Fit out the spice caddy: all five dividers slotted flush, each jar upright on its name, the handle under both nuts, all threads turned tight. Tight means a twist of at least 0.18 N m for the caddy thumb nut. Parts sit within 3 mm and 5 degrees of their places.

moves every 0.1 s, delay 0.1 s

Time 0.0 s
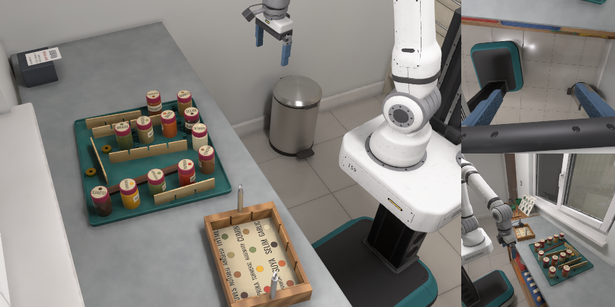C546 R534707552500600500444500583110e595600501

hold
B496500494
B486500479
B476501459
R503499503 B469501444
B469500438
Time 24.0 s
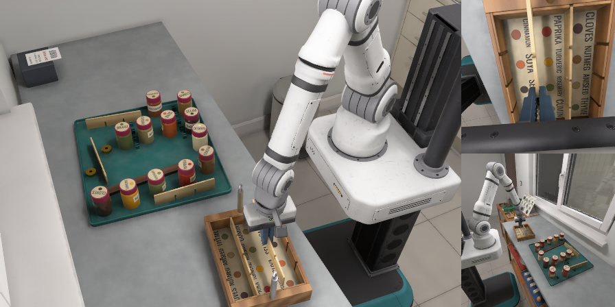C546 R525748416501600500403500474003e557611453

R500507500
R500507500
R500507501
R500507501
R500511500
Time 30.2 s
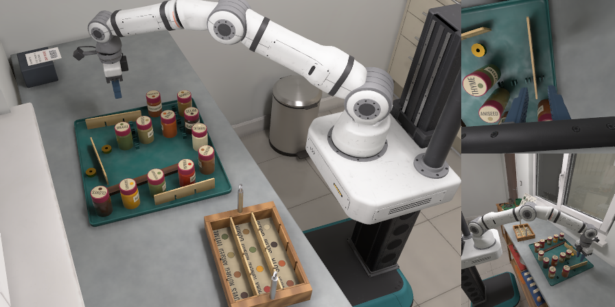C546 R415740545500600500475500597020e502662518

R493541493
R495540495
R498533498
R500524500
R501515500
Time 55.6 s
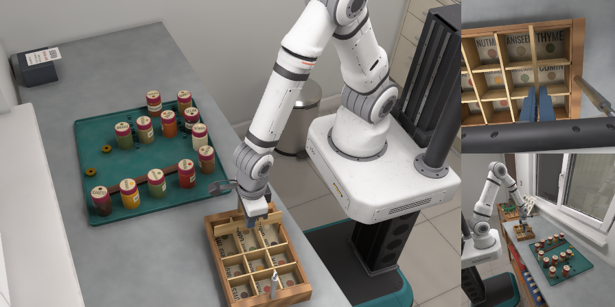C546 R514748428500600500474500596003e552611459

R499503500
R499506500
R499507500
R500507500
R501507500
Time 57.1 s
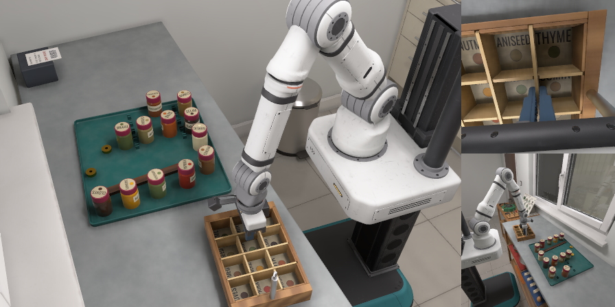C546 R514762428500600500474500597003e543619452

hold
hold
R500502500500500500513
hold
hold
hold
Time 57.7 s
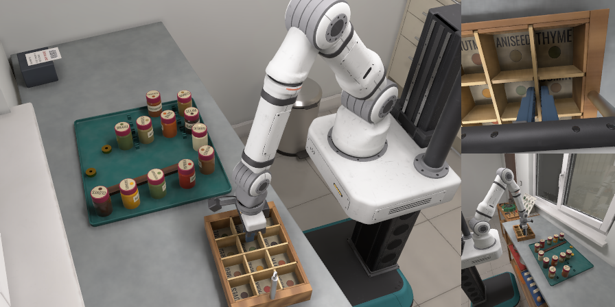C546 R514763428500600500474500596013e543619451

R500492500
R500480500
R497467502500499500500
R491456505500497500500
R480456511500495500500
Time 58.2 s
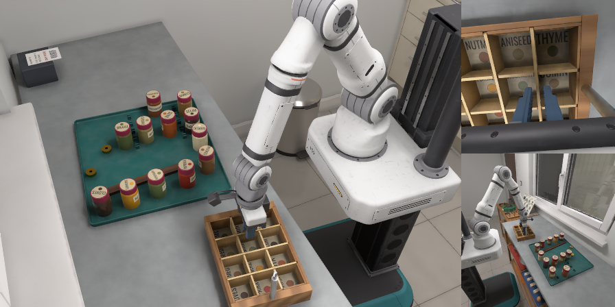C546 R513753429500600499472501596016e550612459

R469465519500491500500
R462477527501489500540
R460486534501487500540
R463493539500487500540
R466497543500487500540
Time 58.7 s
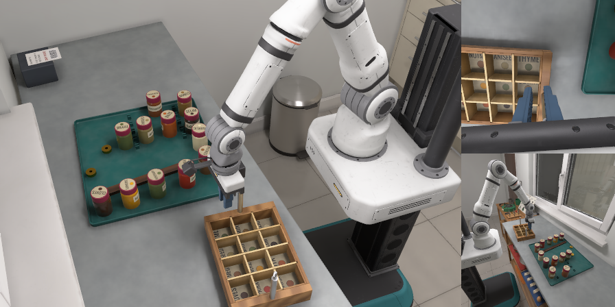C546 R495738442500600499455501589016e549609471

R468499545501486501540
R470501546501486501540
R472503547501487500533
R472504547501487500500
R475504541500488501500
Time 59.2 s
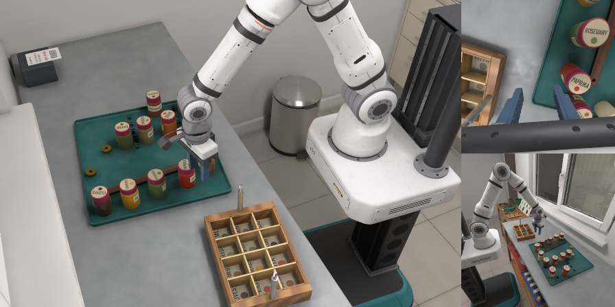C546 R481738465500600499436501577049e542611479

R481504531500491501500
R488503518501495500500
R495502507501498500500
hold
R501499500
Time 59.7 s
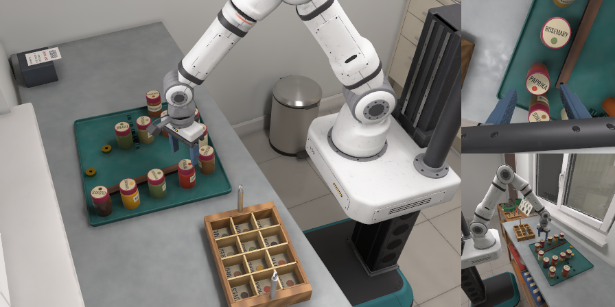C546 R472740479500600499426500567064e536614485

hold
hold
R500508499
R500516499
R500521499
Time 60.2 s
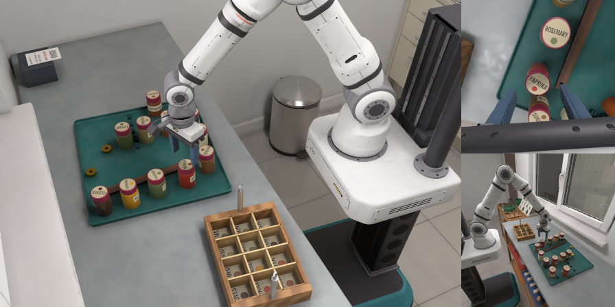C546 R472742478500600500426500567064e534615485

R500521500
R500516500
R500511500
R500506500
hold
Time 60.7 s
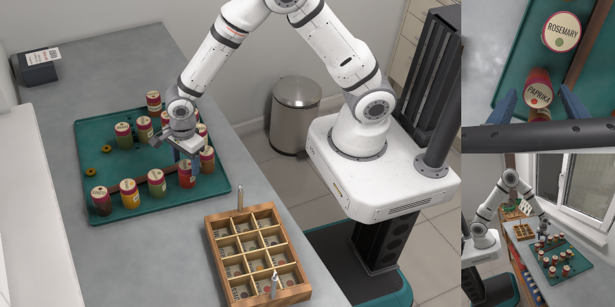C546 R472750478500600500426500567064e529619484

hold
R500499500500500500472
hold
hold
hold
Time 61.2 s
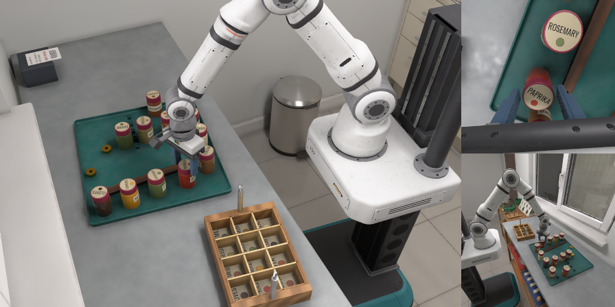C546 R472751478500600500426500567046e529619484

hold
hold
hold
R500500500500500500491
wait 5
R500487500
R501472500
R503458496
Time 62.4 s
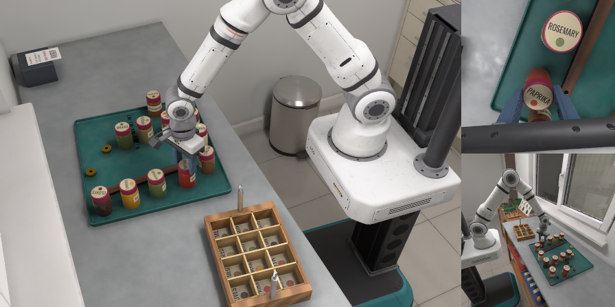C546 R472749478500600500426500567044e530618485

R506452490500499500500
R512455479
R519464469500499500500
R525476460500498500500
R527485456
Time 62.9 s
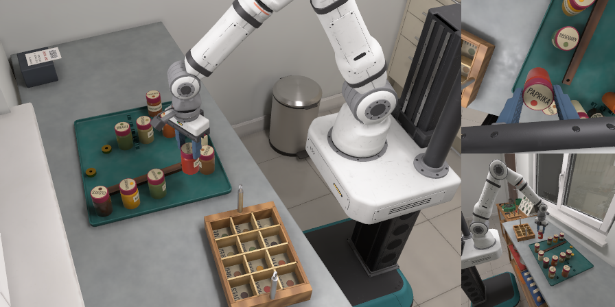C546 R478725468499600500425499566044e550606481

R528493454500498499500
R528498453
R529502453499498500500
R529505453499498500500
R529507453499498500500
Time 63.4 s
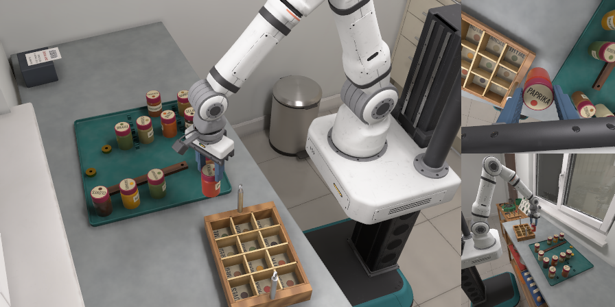C546 R492723445499600500423499563044e557604475

R528509453500498499500
R528509453500498499500
R528510453499498500500
R529512453499498500500
R528512453499498500500
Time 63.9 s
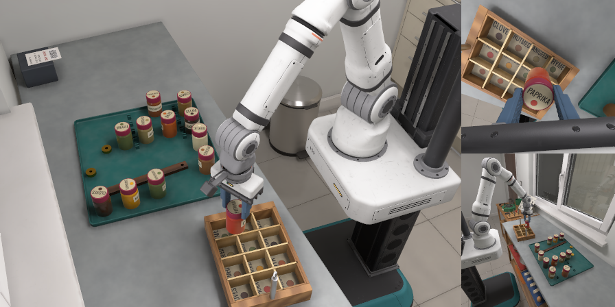C546 R509728417500600500420500560044e560607461

R527512454
R526513457499498499500
R522511465
R515508475500499500500
R507504487
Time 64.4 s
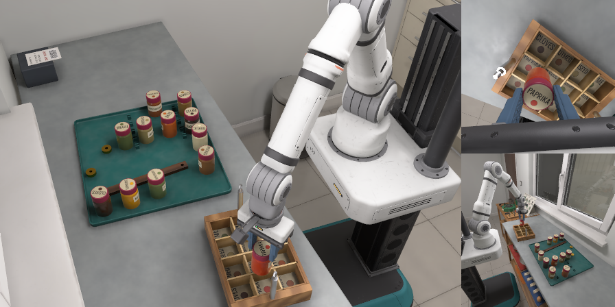C546 R522734395500600500418500558044e562611449

hold
R500500500
hold
R500501500
R501509500
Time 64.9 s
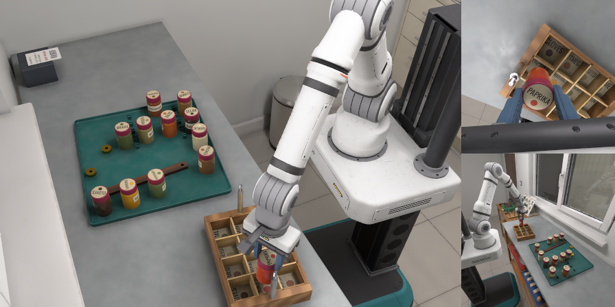C546 R523734393500600500418500558044e562612448

R501517500
R501523500
R501526500
R500523500
R500517500
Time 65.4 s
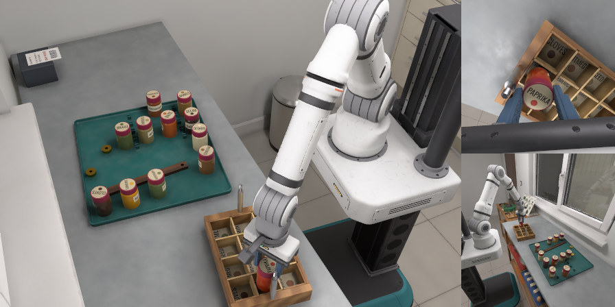C546 R524745393500600500418500558044e558617442

R500511500
R500508500499500500511
R500504500
hold
hold
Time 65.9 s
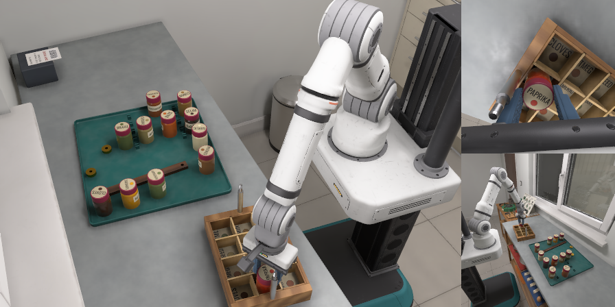C546 R523750393500600499418500558050e557618440

hold
hold
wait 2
R500487501
R499475505
R495467517
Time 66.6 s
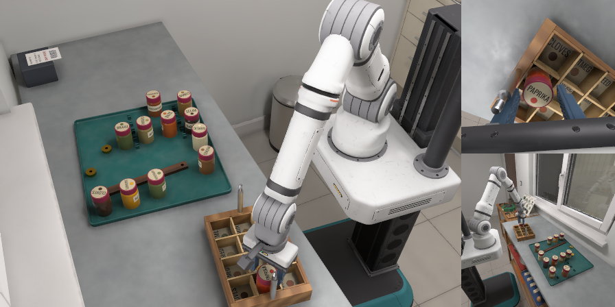C546 R523745394500600499418500558055e558615443

R490466529
R485470539
R484478545
R483484548
R483488549
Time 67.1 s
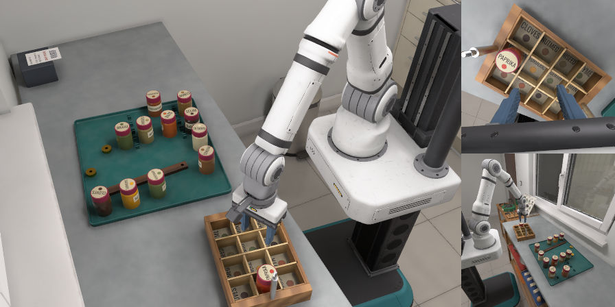C546 R516731415500600499418501558055e562606461

R482491549
R482493550501499500509
R482495550
R482496550
R482497551
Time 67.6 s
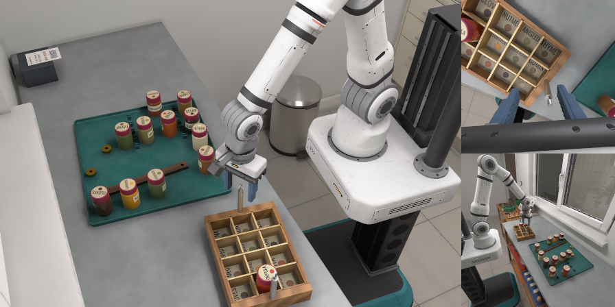C546 R507727442500600499418501557064e563602475

R481498551
R482500551
R482500550
R481501550
R481501551
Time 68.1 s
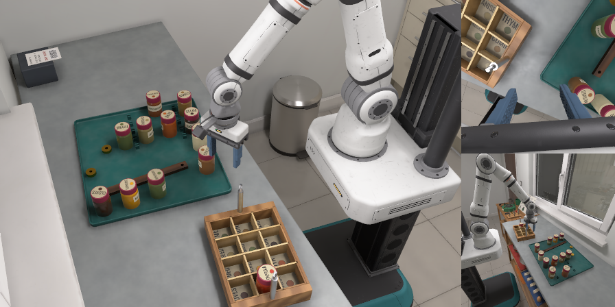C546 R497727469500600498418501557064e560602484

R481502551
R481503550
R481504550
R481504551
R481504551
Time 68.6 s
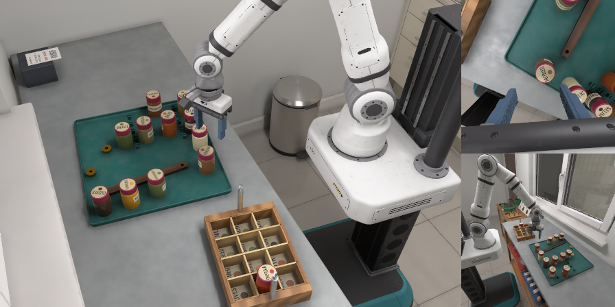C546 R487728496500600499418501557064e553604493

R482505551
R481506551
R481507551
R481507550501499500500
R482507550
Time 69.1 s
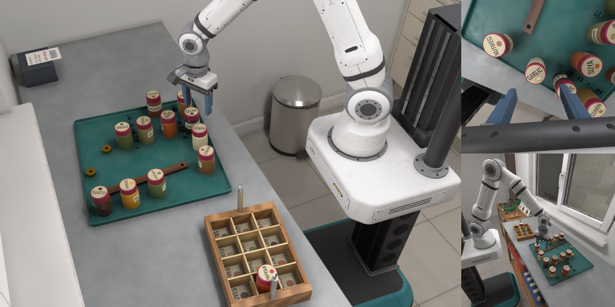C546 R478731523500600499418501557064e544610505

R482508550
R482510550
R482511549
R483512546
R487513535
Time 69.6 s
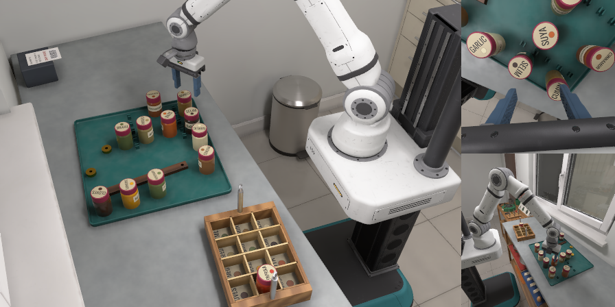C546 R469735548500600499417501556064e536617516

R491512523
R496507511
hold
hold
hold
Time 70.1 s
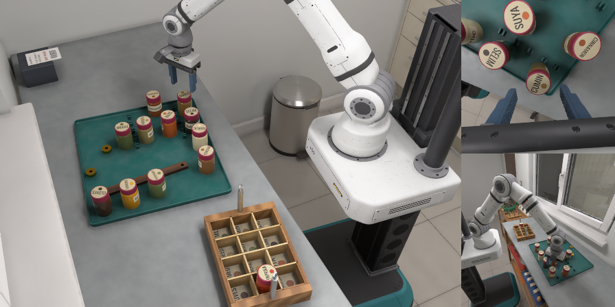C546 R466739556500600499417500556064e531623523

R499508500501499500500
R499516499500498500500
R500520499
R501520500
R501516500
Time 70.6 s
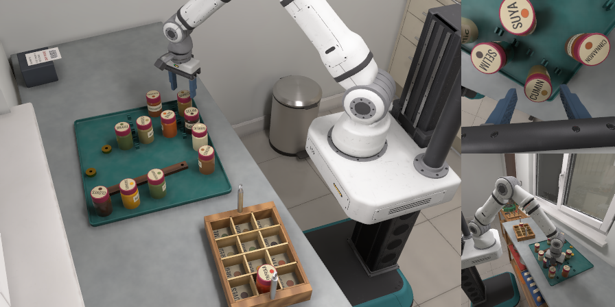C546 R466747556500600499416500555064e528627524

R500511500
R500506500
hold
hold
R500499500500500500472
hold
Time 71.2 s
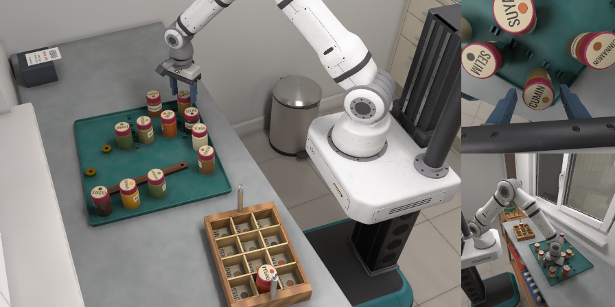C546 R466750556500600499416500555064e526628525

hold
R500500500
hold
hold
hold
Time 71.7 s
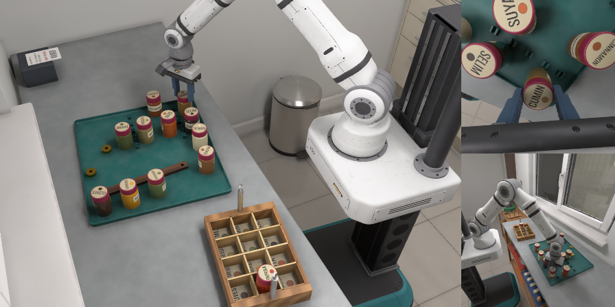C546 R466750556500600499416500555044e526628525

hold
R500487500500500500492
R501472499
R503458492501503500500
R506453484500507500500
R510456472500512500500
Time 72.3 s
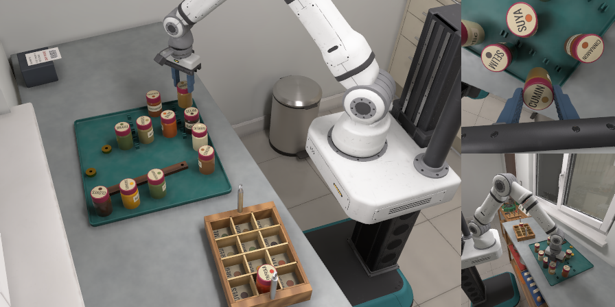C546 R467737554500600500418500557044e531623522

R515463464500516500500
R517471459500518500500
R517476457499519500500
R517480456499519500500
R517483456500519499500
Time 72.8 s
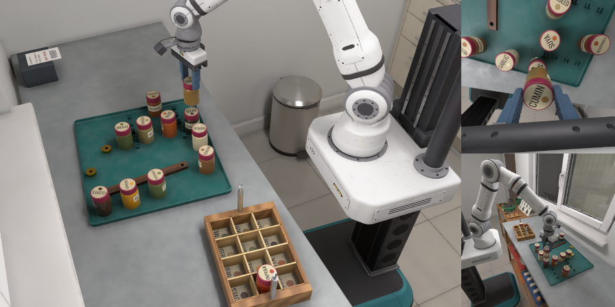C546 R475720533499600500440499580044e546609509

R517485456500519499500
R516487457499519500500
R517488457499519500500
R517489457499519500500
R517491456499519500500
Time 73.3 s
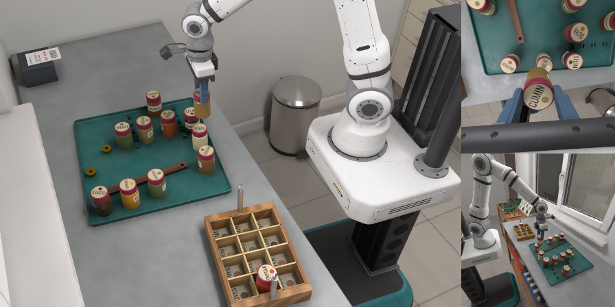C546 R485712507499600500475500597044e561601496

R517492456500519500500
R516492457500519500500
R516493457499519500500
R517494457499519500500
R517495456499519500500
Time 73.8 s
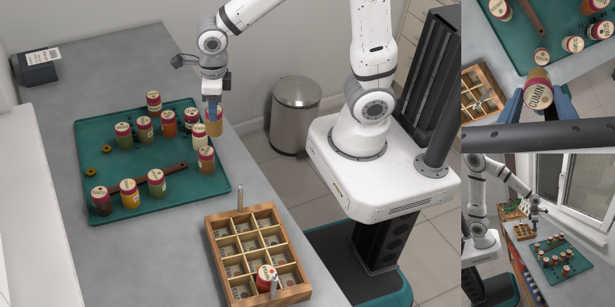C546 R493709486499600500508500600044e570599491

R517496456499519500500
R516496456499519500500
R516497456499519499500
R516498456499519499500
R516499456499519500500
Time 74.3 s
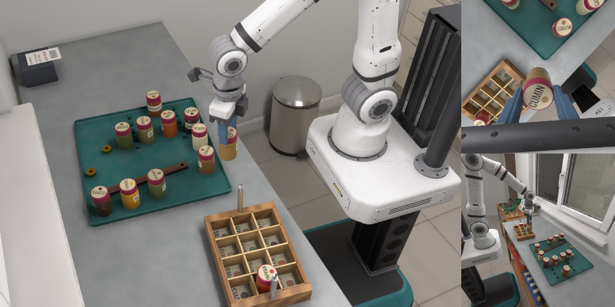C546 R503707460500600500545500589044e577598486

R517500456499519500500
R517502457499519500500
R515504458500518500500
R511507466500514500500
R508509477499509500500
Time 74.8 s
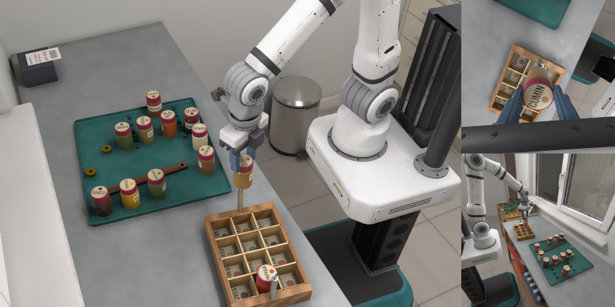C546 R511708438500600501572500570044e576598481

R504506489499505500500
hold
hold
R499500500
hold
hold
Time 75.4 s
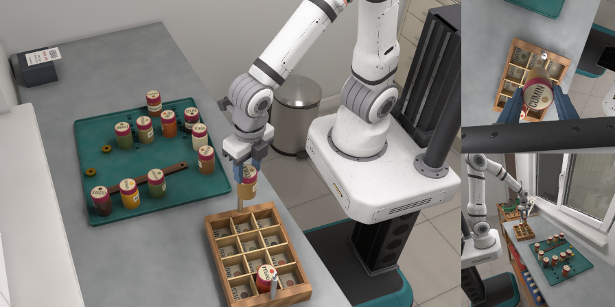C546 R512710435500600500575500566044e575599480

R500512500
R500525500
R500534500
R501537500
R501538501
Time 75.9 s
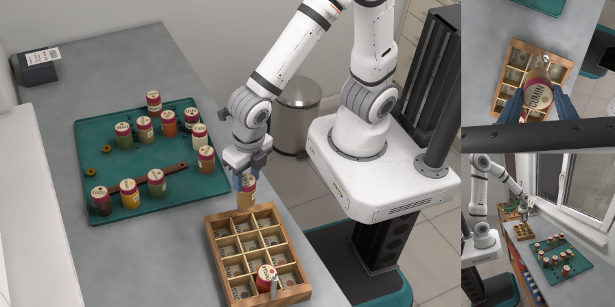C546 R512721435500600500575500566044e567601474

R500538500
R500538500
R501537500
R501533500
R501528501
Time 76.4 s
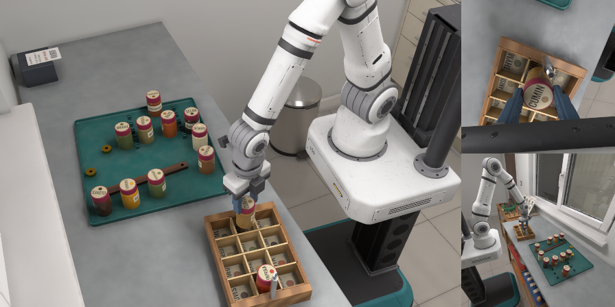C546 R512742435500600500575500566044e554608465

R500519501
R500512500499500500511
R500506500
hold
hold
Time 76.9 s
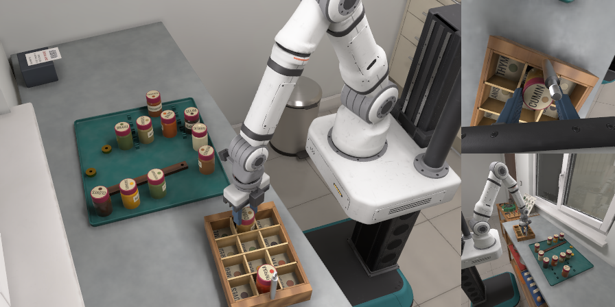C546 R512750435500600499575500566048e550611462

hold
hold
R500488502
R498476506
R493471520
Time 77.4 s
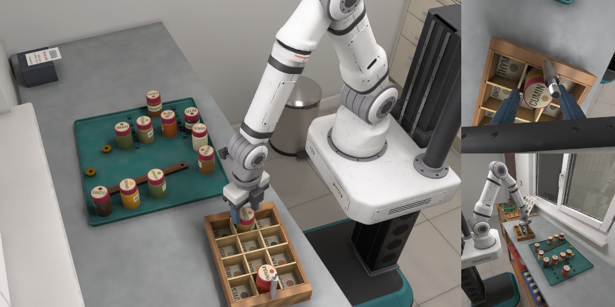C546 R512745436500600499575500566055e553608465

R488474534
R484481543
R482487547501499500500
R479492548
R477494548501500500509
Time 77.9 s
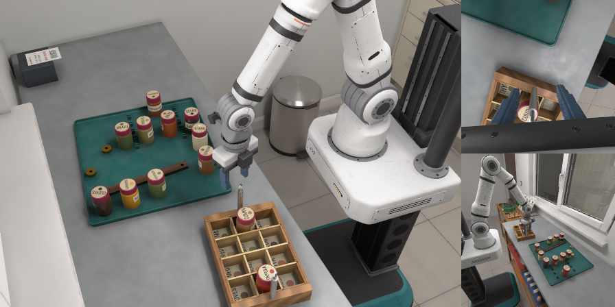C546 R503736459500600499574501567055e557604479

R476496547
R476497547
R474499546
R473500546
R472501545
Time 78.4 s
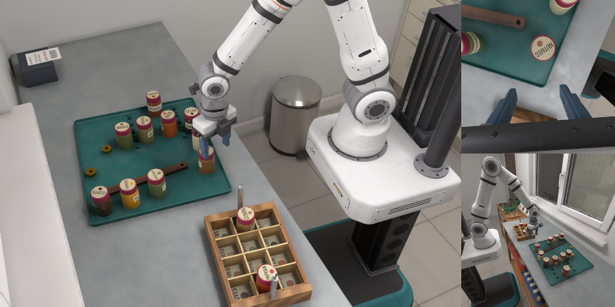C546 R490734484500600499574501567064e551605489

R471501545
R470502544501499500500
R470502544
R470503544
R470503543
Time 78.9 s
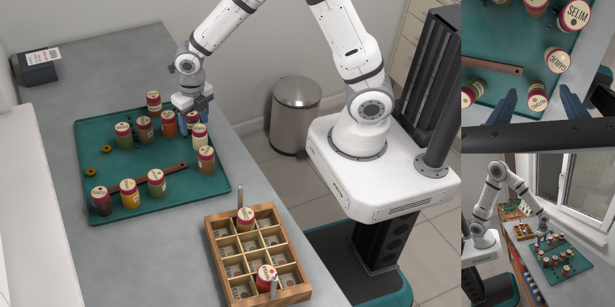C546 R476735506500600499574500567064e542610497

R469503543
R469503543
R469504543
R469505543
R469505543
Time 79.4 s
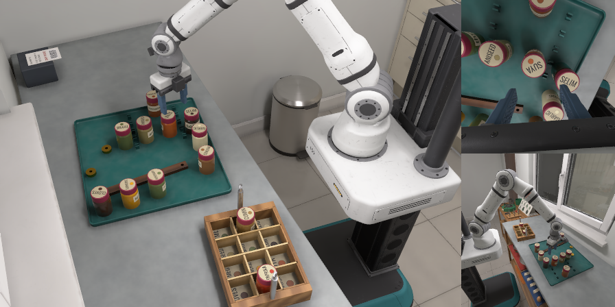C546 R458737532500600499574500567064e528621510

R470504542
R471504542
R472505540
R478505533
R485503523
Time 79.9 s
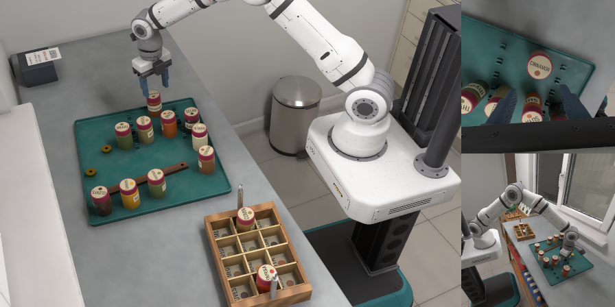C546 R443739553500600499574500568064e518636522

R493500511
R498500503
hold
hold
R500508500500499500500
R500516500
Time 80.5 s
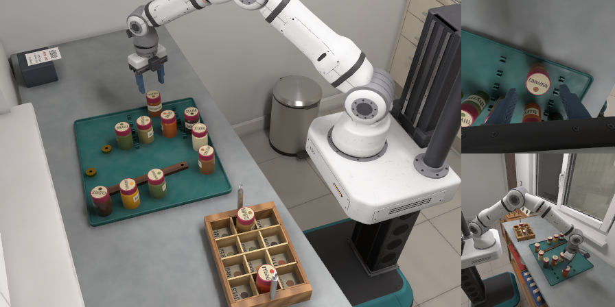C546 R441740556500600500574500568064e517638523

R500520500
R500520500
R500516500
R500511500
R500506500
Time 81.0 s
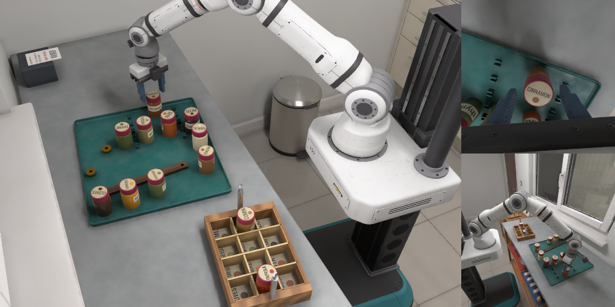C546 R441750556500600500573500568064e514643525

hold
hold
R500499500500500500472
hold
hold
hold
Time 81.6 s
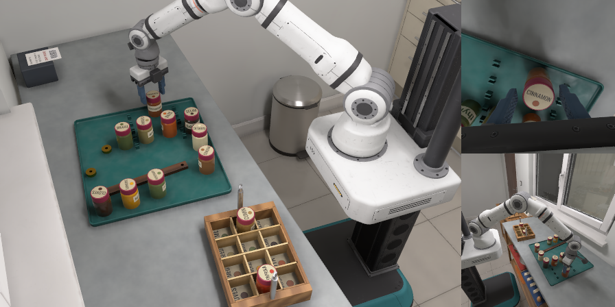C546 R441750556500600500573500568053e514643525

hold
hold
hold
hold
R500486500
R501472499
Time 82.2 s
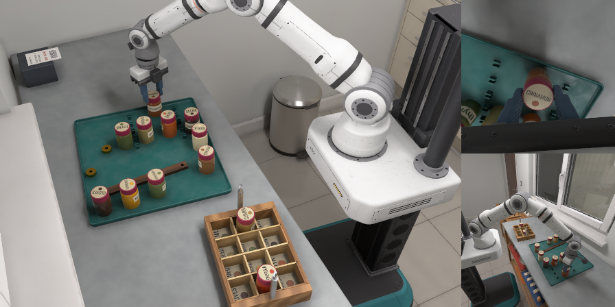C546 R441749556500600500573500568044e514642524

R503458496500499501500
R506452489500497500500
R512456476500494500500
R519467464500490500500
R523477456500488499500
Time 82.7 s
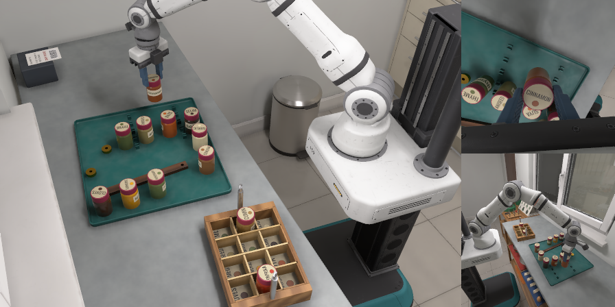C546 R446727546499600500567501575044e524627517

R523483452500487499500
R523488450500487499500
R524490450499487500500
R524492450499487500500
R523494449500487499500
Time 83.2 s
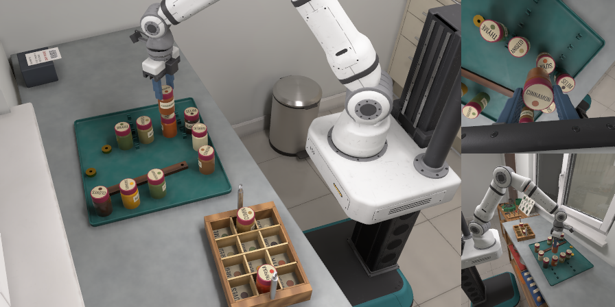C546 R457721522499600500549500587044e534616505

R523496449500486499500
R523497449499486500500
R524498450499487500500
R524498449500487500500
R523499449500486500500
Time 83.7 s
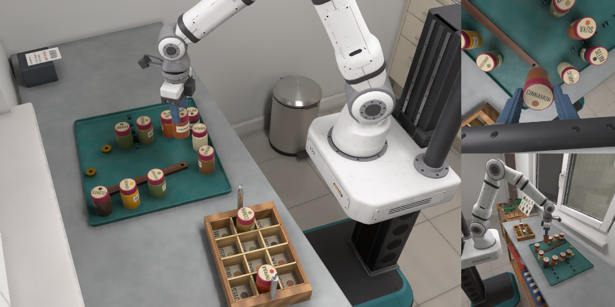C546 R471719492499600500523500597044e547607491

R524500450499486499500
R525500451499487499500
R525501450499487500500
R526501450499486500500
R527502451500486500500
